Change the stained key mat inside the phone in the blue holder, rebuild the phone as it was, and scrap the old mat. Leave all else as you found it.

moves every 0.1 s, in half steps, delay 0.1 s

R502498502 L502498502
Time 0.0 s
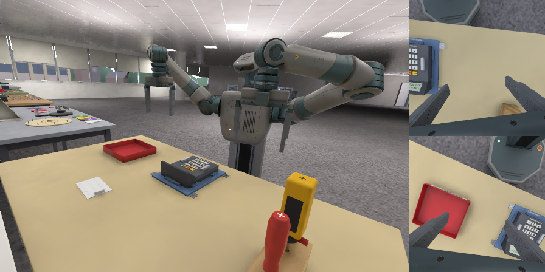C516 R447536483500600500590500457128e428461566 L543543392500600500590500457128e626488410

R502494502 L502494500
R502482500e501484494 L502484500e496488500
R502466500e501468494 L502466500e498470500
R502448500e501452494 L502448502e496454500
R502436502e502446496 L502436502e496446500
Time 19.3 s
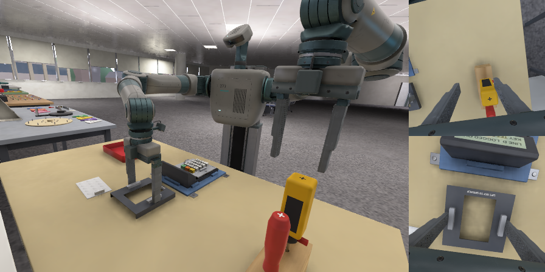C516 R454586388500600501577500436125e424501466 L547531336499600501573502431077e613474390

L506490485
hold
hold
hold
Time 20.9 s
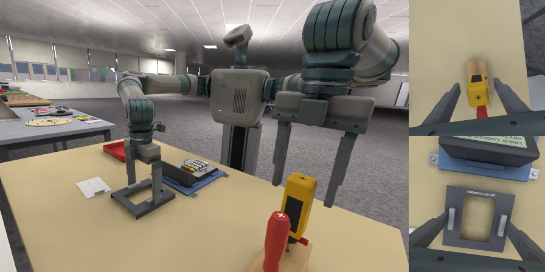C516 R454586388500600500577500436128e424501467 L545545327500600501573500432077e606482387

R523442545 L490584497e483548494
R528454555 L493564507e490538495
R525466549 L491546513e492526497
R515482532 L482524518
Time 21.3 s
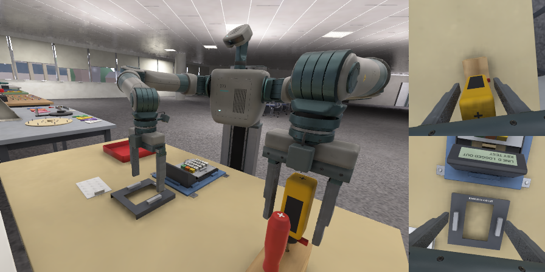C516 R457577393500600500577500436128e420495470 L542561326500600501574500433077e603489386

L478510522
R501496506 L482502518
L491498511
L506492497
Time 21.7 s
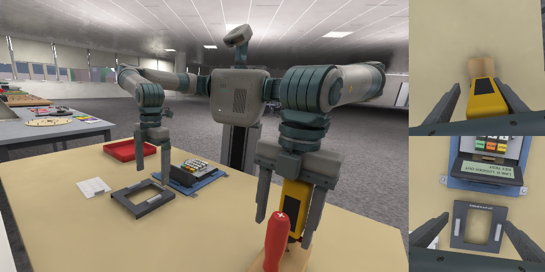C516 R459575397500600500577500436128e419493471 L540564328500600500574500433077e603490386

L517486488
L522480486
L517476488
L511480493
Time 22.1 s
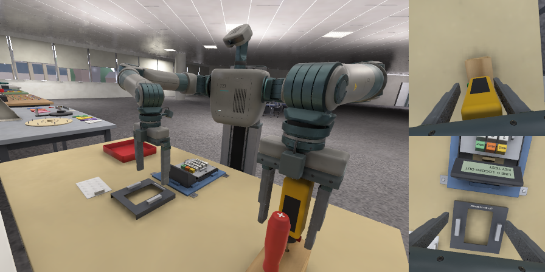C516 R459575397500600500577500436128e419493471 L541563327500600501574500433077e603490386

hold
hold
hold
hold
hold
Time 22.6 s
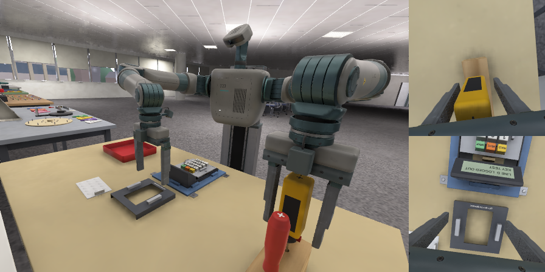C516 R459575397500600500577500436128e419493471 L543561326500600500574500433077e603489386

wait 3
L500496504498500500460
L500496504498500500460
L502496504500500500460
L500498504500500500460
L500498504500500500490
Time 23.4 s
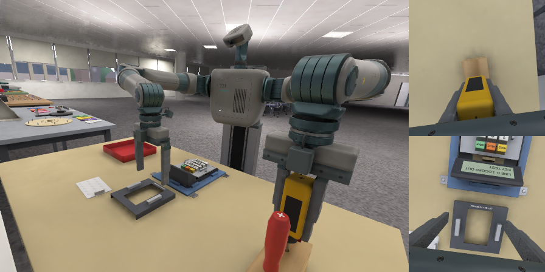C516 R459575397500600500577500436128e419493471 L543561326500600500574500433042e604489386

L500498504500500500490
L500486504500500500490
L500466504
L500442504
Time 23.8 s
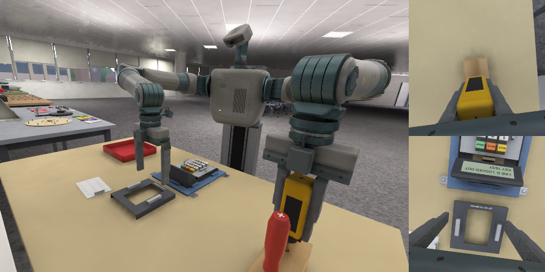C516 R459575397500600500577500436128e419493471 L543561326500600500574500433042e604489386

L500426504
L500420504
L500418504e479462506
L497414508e477458508
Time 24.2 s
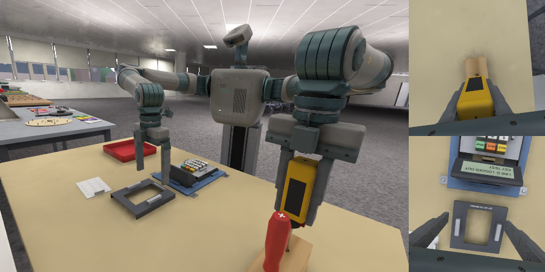C516 R459575397500600500577500436128e419493471 L543551326500600500574500433042e604485387

L492406515e475454507
L479416542e491460509
L461442578e505468507
L448474609e515480506
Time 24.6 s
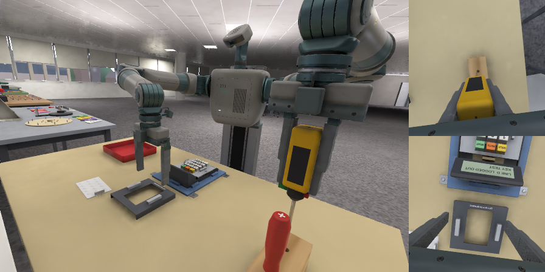C516 R459575397500600500577500436128e419493471 L542536327500600500574500433042e603477388

L440494624e512488503
L438502628e504494502
L436506630e492494501
L433508632e482494500
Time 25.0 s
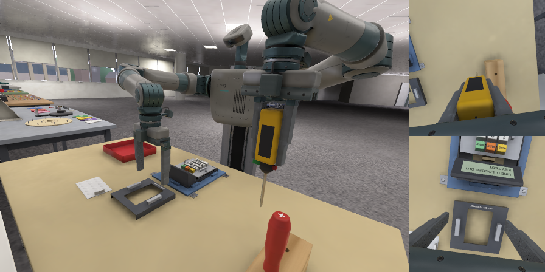C516 R459575397500600500577500436128e419493471 L532534346500600499574499433042e606473389

L433508632e474494499
L433508632e466492500
L436508630e458492499
L436508630e450492501
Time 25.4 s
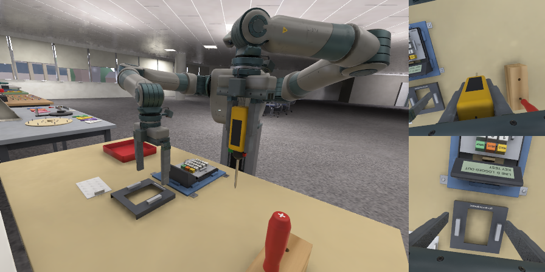C516 R459575397500600500577500436128e419493471 L521536368500600499574499433042e604472389

L434508630e441490502
L434508630e435492503
L436508630e427490506
L436508630e423490508
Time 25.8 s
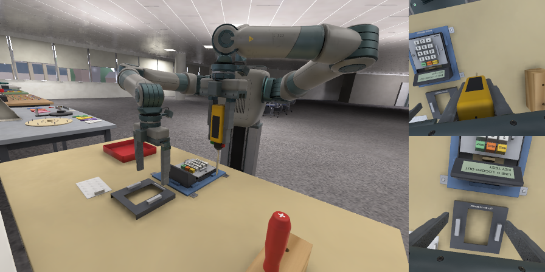C516 R459575397500600500577500436128e419493471 L511538389500600499574499433042e596469390

L436508630e416490511
L436508628e412490515
L436508628e405490520
L436508628e403488526
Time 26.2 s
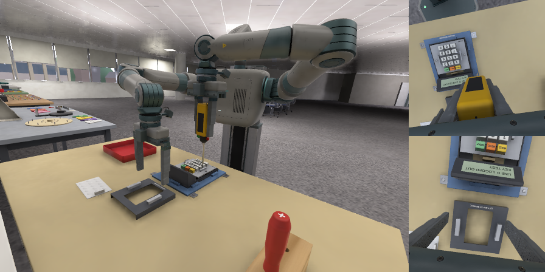C516 R459575397500600500577500436128e419493471 L500540411500600499574499433042e582467392

L438508628e400490529
L438512626e398494533
L440520624e395500537
L451532603e410510532
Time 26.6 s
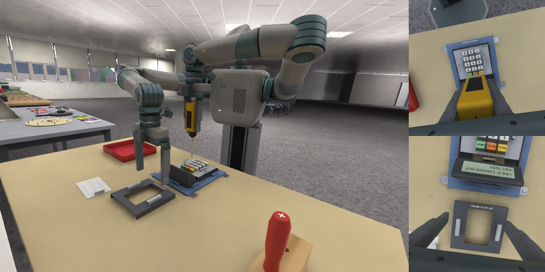C516 R459575397500600500577500436128e419493471 L489542432500600499574499433042e565464397

L468544569
L486540533
L499526510
hold
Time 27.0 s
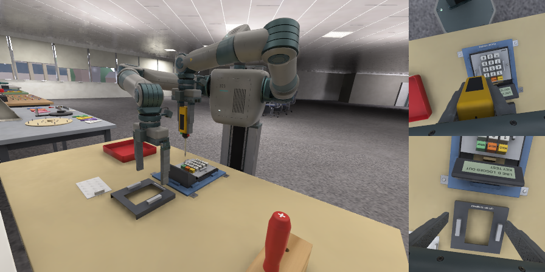C516 R458575398500600500577500436128e419494471 L482549446501600500574499433042e552466402

hold
hold
hold
hold
hold
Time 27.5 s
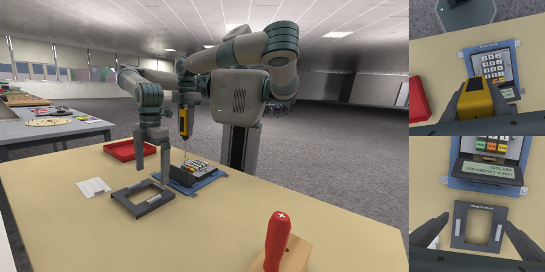C516 R459575397500600500577500436128e419493471 L482550446500600500574500433042e552467401

L502496500
L504496498
hold
hold
L502498500
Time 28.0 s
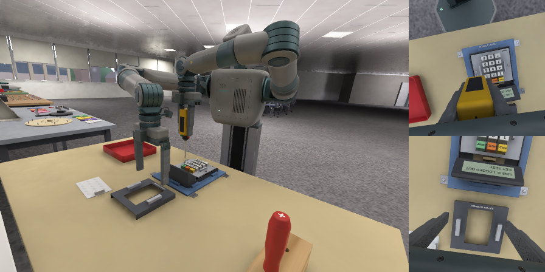C516 R459575397500600500577500436128e419493471 L482550445500600500574500433042e552467401

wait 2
L502504504
L502512504
L502520504
L502522502
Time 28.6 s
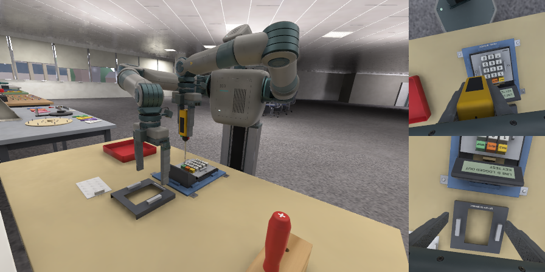C516 R459575397500600500577500436128e419494471 L482551446500600500574500433042e552468401

L502522502
L502518502
L502512502
hold
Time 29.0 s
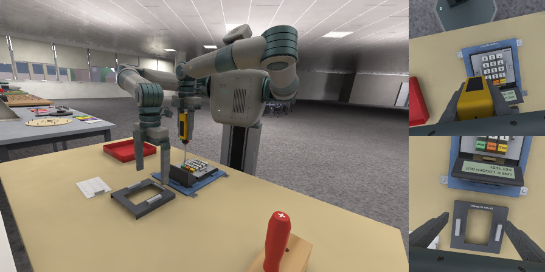C516 R459575397500600500577500436128e419493471 L482555446500600500574500433042e551470401

hold
hold
hold
hold
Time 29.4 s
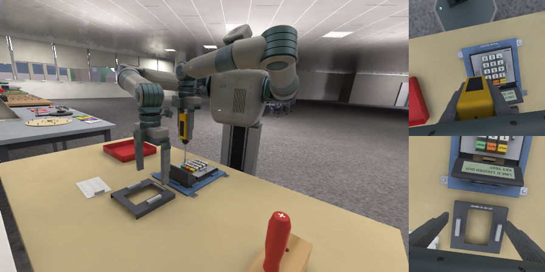C516 R459575397500600500577500436128e419494471 L482555446500600500574500433042e551470401

hold
hold
hold
hold
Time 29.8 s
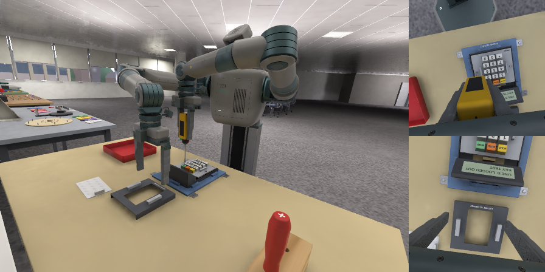C516 R459575397500600500577500436128e419494471 L482554446500600500574500433042e551470401

hold
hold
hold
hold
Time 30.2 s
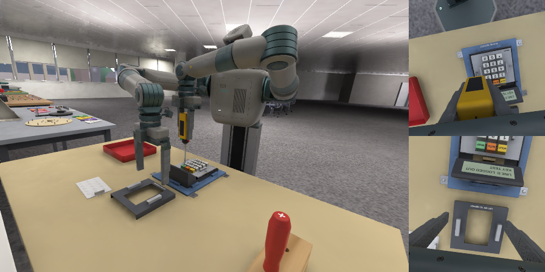C516 R459575397500600500577500436128e419494471 L482554446500600500574500433042e551470401

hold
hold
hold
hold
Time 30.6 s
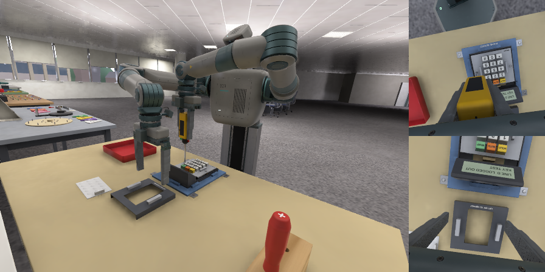C516 R459575397500600500577500436128e419494471 L482554446500600500574500433042e551470401

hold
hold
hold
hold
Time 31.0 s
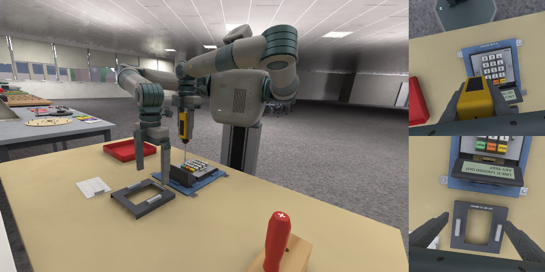C516 R459575397500600500577500436128e419494471 L482554446500600500574500433042e551470401

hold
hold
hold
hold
